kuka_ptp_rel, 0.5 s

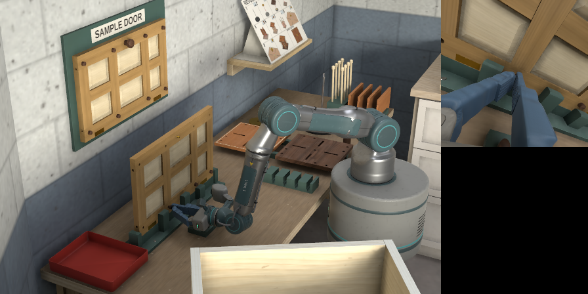R joints -52 67 97 -124 76 -23, 606 410 74, 100 -3 -9, -2 -99 17, 2. Torso joints 136. Base. Camera -473 2214 1310, 40 -81 -43, -90 -45 0

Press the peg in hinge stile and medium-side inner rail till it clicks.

PTP_REL {A1 1.45, A2 0.62, A3 -2.19, A4 -1.08, A5 -1.33, A6 -1.10}
GRIP(5.8)
SET_base({forward -0.3, left 0.0, turn_left 0.05})
